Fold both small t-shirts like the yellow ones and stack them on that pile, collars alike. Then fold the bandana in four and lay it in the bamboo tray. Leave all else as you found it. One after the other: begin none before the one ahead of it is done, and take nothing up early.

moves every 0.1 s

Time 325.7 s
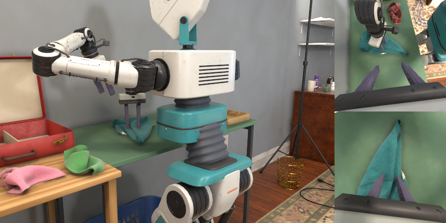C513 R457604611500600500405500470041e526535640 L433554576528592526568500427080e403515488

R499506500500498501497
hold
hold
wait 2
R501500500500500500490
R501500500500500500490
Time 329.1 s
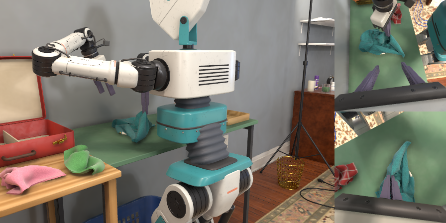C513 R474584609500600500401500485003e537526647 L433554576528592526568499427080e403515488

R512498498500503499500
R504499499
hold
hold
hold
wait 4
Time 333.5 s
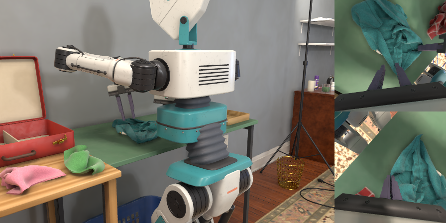C513 R498603604491600496403492521003e562537653 L456588592519598502598481505034e408514524

R500500500498500504500 L515517502499500499500
R500500500498500503500 L515517502499500499500
R500500500498500503500 L514518502
R501500500498500504500 L514519502501500499495
R501500500498500505500 L515519502
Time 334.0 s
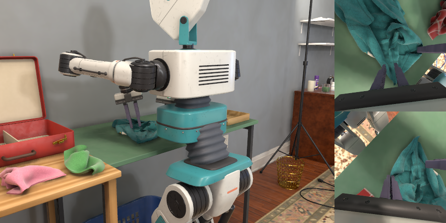C513 R498603604484598492403486521003e569538654 L464598593521598501598479505029e409519529

R500500500498500504500 L514518501500500500500
L509511501
hold
hold
hold
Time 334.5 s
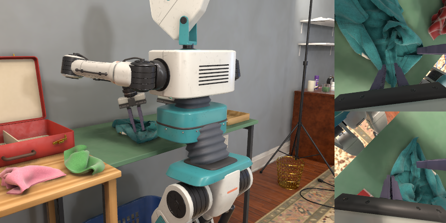C513 R498603604481598491404484522003e572539653 L467602593521598501598479505029e411521532

L500503500
L500507500
L500509499
L500508500
L500508500
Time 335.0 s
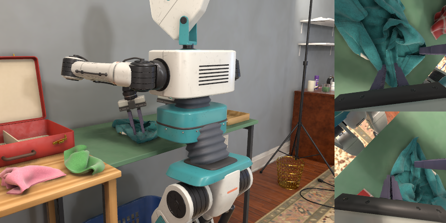C513 R498603604481598491404484522003e572539653 L467606593521598501598479505029e411523533

L500508500
L500505500
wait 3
L500500500500500500494
L499500500500500500490
L498500500
L498500500500500500490
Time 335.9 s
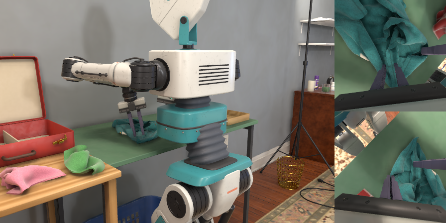C513 R498603604481598491404484522003e572539653 L466608593521598501598479505029e410524533

L498500500
L498500500500500500490
hold
L499500499500500500497
L498500499
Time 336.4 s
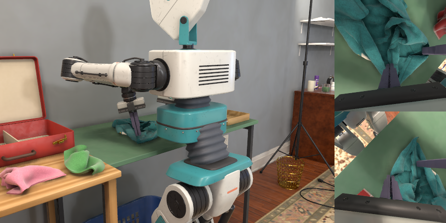C513 R498603604481598491404484522003e572539653 L466608593521598501598479505002e410524532

L498500500500500500495
L498500500
hold
L499500500
hold
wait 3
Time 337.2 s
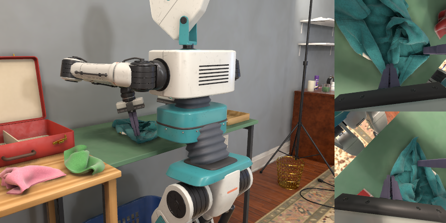C513 R498603604481598491404484522003e572539653 L465608593521598501598479505002e410524532

L498494500
L496488500
L494485499
L493485498500501500500
L492484497
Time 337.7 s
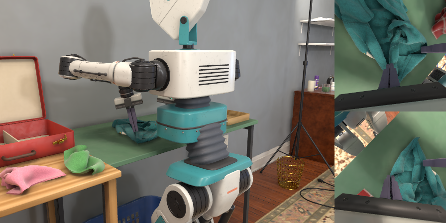C513 R498603604481598491404484522003e572539653 L462602593521598502598479505002e409522529

L491483496
L489483496
L489484496
L492490497
hold
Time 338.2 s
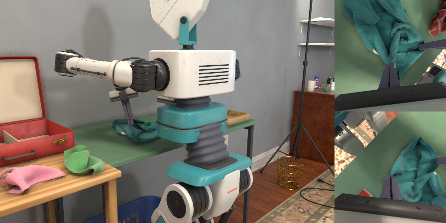C513 R498603604481598491404484522003e572539653 L457594591521598502598479504002e407518524

hold
hold
hold
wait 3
L493497493500495499500e496494487
L486495487500490499500e493494477
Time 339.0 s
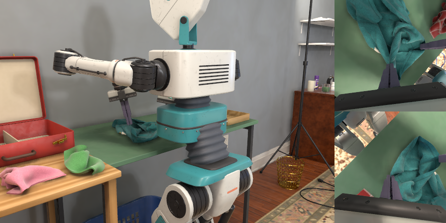C513 R498603604481598491404484522003e572539653 L455593589521598503597479509002e407517523

L483495484500488500500
L483496484500488500500
L483497485500488500500
L483499484499489500500
L483501484499490500500
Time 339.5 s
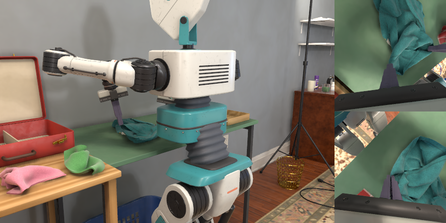C513 R498603604481598491404484522003e572539653 L446591580520598507593478530000e403517508

L484503484500492500500
L484505484500493500500
L485507484499493500500
L491506490499495500500
hold
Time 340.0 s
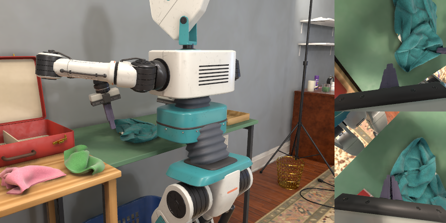C513 R498603604481598491404484522003e572539653 L439594573520598509589478541000e402519496

L500500500
L500500500500500500514
L500500502501505501509
L501500505502513502515
L502499507503517503500
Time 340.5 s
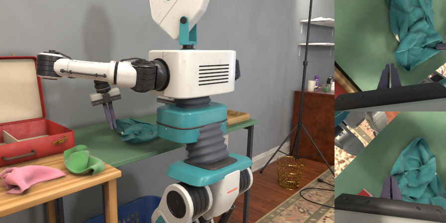C513 R498603604481598491404484522003e572539653 L439594575519598509593479529014e402519498

L502499507504517504517
L502500506504517504500
L503500506503518503510
L502500507503518503500
L503500508504517503508
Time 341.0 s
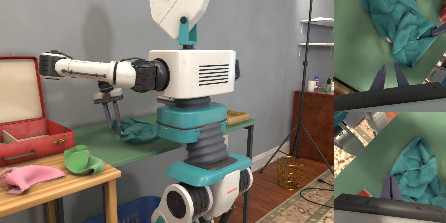C513 R498603604481598491404484522003e572539653 L440594578515598510599485496038e402519502

L504500507504517503500
L504500507503517503508
L503500507503517504500e501497508
L503500507504517504500e501496506
L504501507503517503500
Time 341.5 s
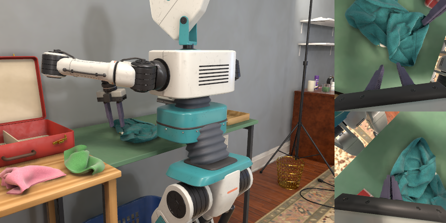C513 R498603604482598491404484522003e572539653 L442594582513599512594492466046e403518506

L505504508501516502500
L505508508501515502500
L505511508501515503500
L505513508501515503500
L506515508501514503500
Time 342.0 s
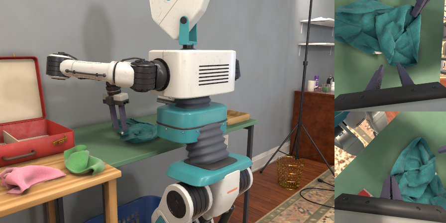C513 R498603604481598491404484522003e572539653 L445599587511599510578498438046e404520513

L504511506501510502500
L502504503
hold
hold
L501505500
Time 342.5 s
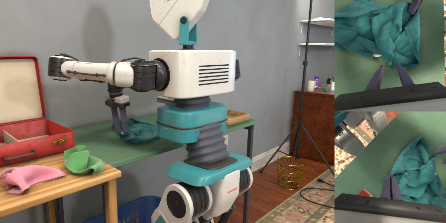C513 R498603604481598491404484522003e572539653 L446601588510599510574499433046e404522516

L502511501
L502514501
L501513501500500500497
L501512501
L501512502
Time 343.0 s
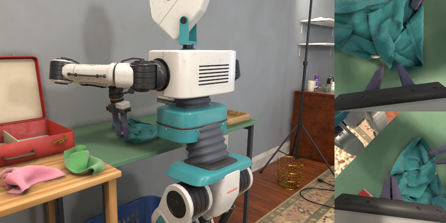C513 R498603604481598491404484522003e572539653 L447608588510599510574499433046e405525518

L501507501
hold
hold
L500500500
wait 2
L500501500
hold
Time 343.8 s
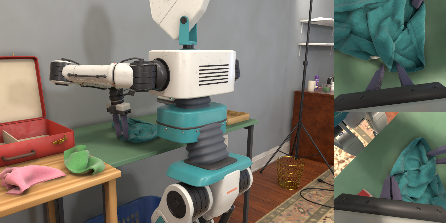C513 R498603604481598491404484522003e572539653 L447610589510599510574499433043e405526518

L500502500
L501502500
L501502500
L500502501
L500503501
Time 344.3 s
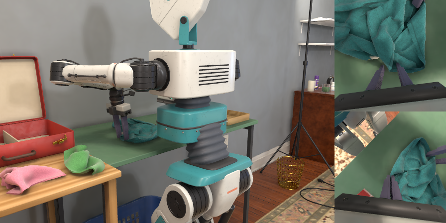C513 R498603604481598491404484522003e572539653 L447610589510599510574499433043e405527518

hold
L500502499500500500493
L501502499
L501502499500500500486
L502502498
L501502499500500500490
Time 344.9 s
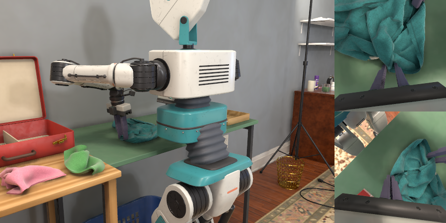C513 R498603604481598491404484522003e572539653 L448610588510599509574499433029e405527518

L501502498500500500490
L500503499500500501494
L501503499
L500503499500500500494
L501503498
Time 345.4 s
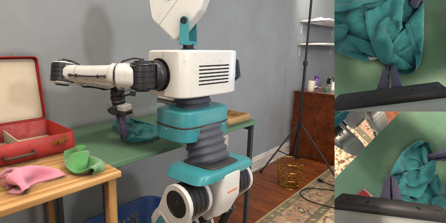C513 R498603604481598491404484522003e572539653 L449610588510599509574499433006e405527519

L500503498500500500495
L501503498
hold
hold
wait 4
L500495498
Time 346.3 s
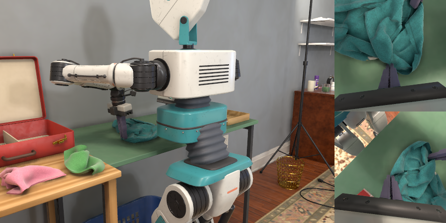C513 R498603604481598491404484522003e572539653 L449610588510599510574499433002e405527518

L499489497
L498485497
L497486496
L495487495
L495488494
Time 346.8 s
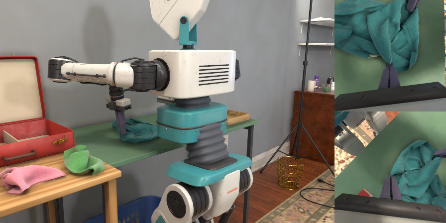C513 R498603604481598491404484522003e572539653 L447604586510599509574499433002e404523515

L494489493500501499500
L493490491501501499500
L492492488501502499500
L491493486501502499500
L489493484501502499500
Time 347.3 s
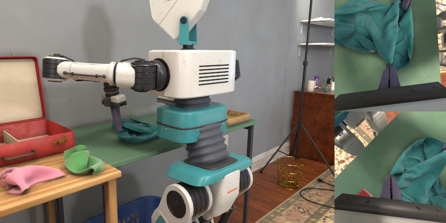C513 R498603604481598491404484522003e572539653 L444599581512599511572499431002e402522506

L489494483501502499500
L493497489
L497499496500501500500
hold
L500500501
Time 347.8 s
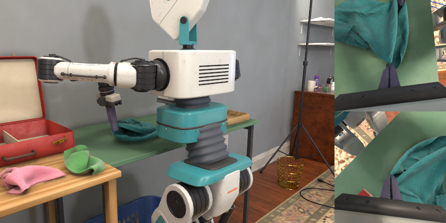C513 R498603604481598491404484522003e572539653 L440597575513598512571499429002e402522499

hold
hold
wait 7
R503502501501497500519
R505504501501495501500
R503503501501497501500
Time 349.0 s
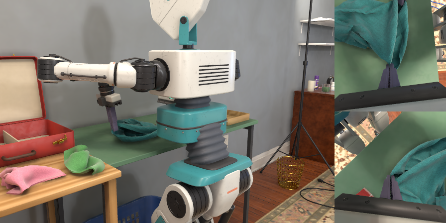C513 R499604604481598491403483518003e574539653 L440597575513598512571499429002e402522499

R501501500
hold
R500500500
hold
hold
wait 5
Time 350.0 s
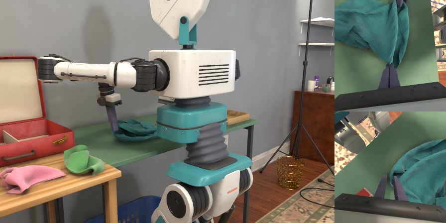C513 R499605604481598491403483517022e574539653 L440597575513598512571499429002e402522499

R501494500500503499504
R503488500499507497508
R503486500499509497500
R501487501499509497509
R500488500499511497500
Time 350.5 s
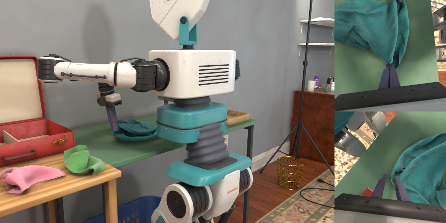C513 R500599605484598492405487529031e572536654 L440597575513598512571499429002e402522499

R499488500498513497500
R498488500497514497500
R496488499497514497503
R495489499498513497500
R494489499498513497500
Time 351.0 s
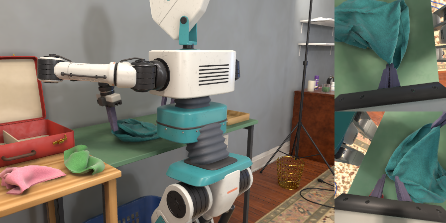C513 R499592604488599491415494552034e568533654 L440597575513598512571499429002e402522499

R493490499498514497500
R492491499498513497500
R495494499498508498500
hold
R500500500
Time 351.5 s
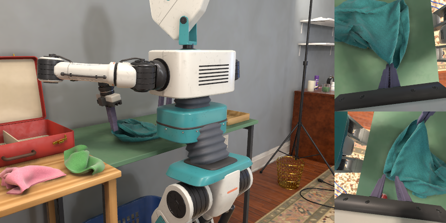C513 R496589604490599490426499567034e563532654 L440597575513598512571499429002e402522499

hold
hold
hold
R499504494501501500500
R497508488501502499497
R497511487501503499500
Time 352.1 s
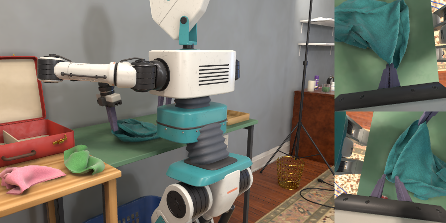C513 R495591601491599491427499568034e560532654 L440597575513598512571499429002e402522499

R497512489501503499500
R498512490501502499500
R498512490501502499500
R498513492501502499500
R499514493501502499500
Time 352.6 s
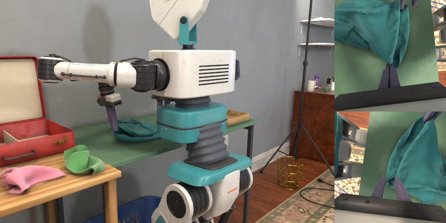C513 R494598595493600494430499571031e553536652 L440597575513598512571499429002e402522499

R499515494501503498500e491503498
R499514495501502498500
R499509498501501499500
hold
R500500500
hold
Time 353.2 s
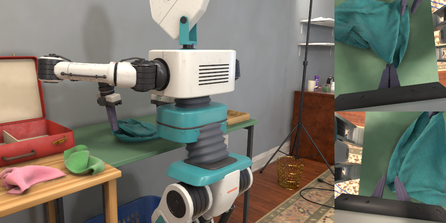C513 R494603594495600496432500573031e549537651 L440597575513598512571499429002e402522499

R500500500
R499504502
R497508504
R495507506
R493502508
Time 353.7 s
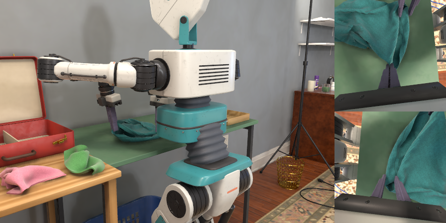C513 R492605596495600495432500573031e550539651 L440597575513598512571499429002e402522499

R492500509
R490500510500500500497
R489500511
R489499511
R493499507500500501508
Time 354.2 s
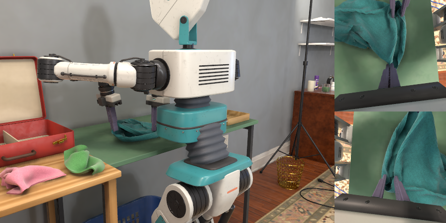C513 R487605601495600495432500573028e549538651 L440597575513598512571499429002e402522499

R497500503
hold
hold
hold
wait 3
R500502500497500497500
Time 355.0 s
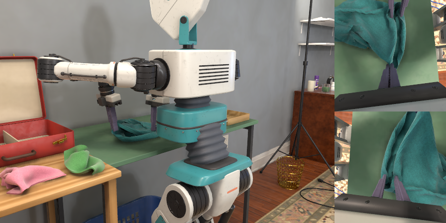C513 R486605602494600495432500573029e550538651 L440597575513598512571499429002e402522499

R499505500494500494497
R498507500493500493500
R499506500494500494500
R499503499496500497496
R500501500499500499500
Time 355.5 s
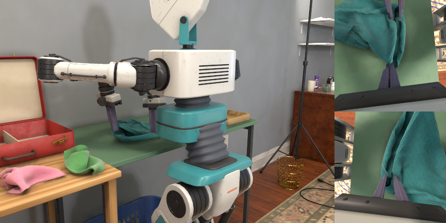C513 R486608602504599485433514572025e548540650 L440597575513598512571499429002e402522499

R500500500500500500503
hold
hold
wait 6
R500501500500500500494
hold
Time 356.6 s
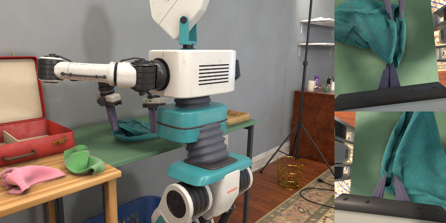C513 R486608602504599485433514572028e548540650 L440597575513598512571499429002e402522499

hold
hold
hold
hold
R500500500500500500496
hold
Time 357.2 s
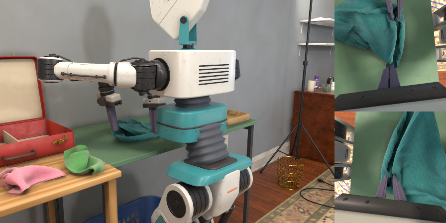C513 R486608602504599485433514572018e548540650 L440597575513598512571499429002e402522499

hold
hold
R500500500500500500495
hold
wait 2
R500500500500500500496
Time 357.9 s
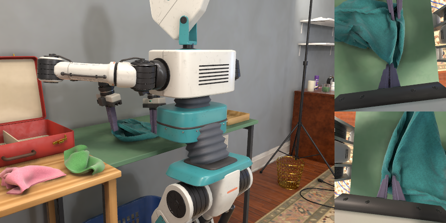C513 R486608602504599485433514572008e548540650 L440597575513598512571499429002e402522499

hold
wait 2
R500500500500500500497
hold
R500500500500500500505
hold
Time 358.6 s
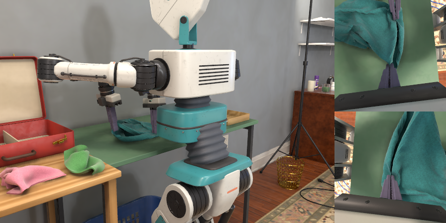C513 R486608602504599485433514572002e548540650 L440597575513598512571499429002e402522499

R500500500500500500495
hold
hold
hold
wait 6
R502493500502500501500
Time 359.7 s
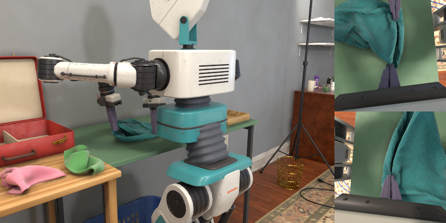C513 R486608602504599485433514573002e548540650 L440597575513598512571499429002e402522499

R503485500503500502500
R504484500504500503500
R506486499503500503500
R507489499502500502500
R509491499502500501500
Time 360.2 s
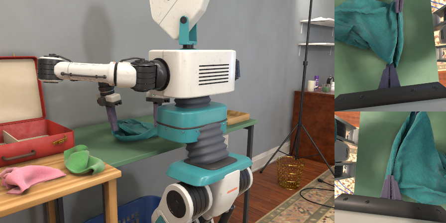C513 R489600601499600491432506573002e550536651 L440597575513598512571499429002e402522499

R511492499502500501500
R513493499502500501500
R515494499502500501500
R516495498501500502500
R518496498501500502500
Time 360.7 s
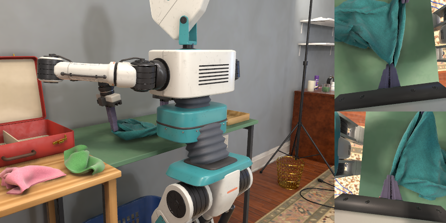C513 R497597600496600494432501573002e556534653 L440597575513598512571499429002e402522499

R519498498501500501500
R512499499501500500500
hold
hold
hold
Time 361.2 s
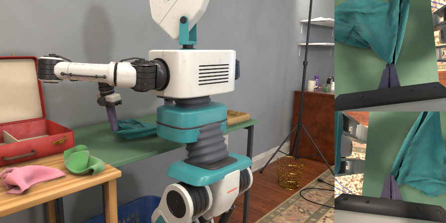C513 R501596600495600495432500573002e560534653 L440597575513598512571499429002e402522499

hold
R496491505501498501500 L498490501501499502500
R491481510502497503500 L495480502502497503500
R489478512502497503500 L494476502502497503500
R490479512503497503500 L495477501502497503500
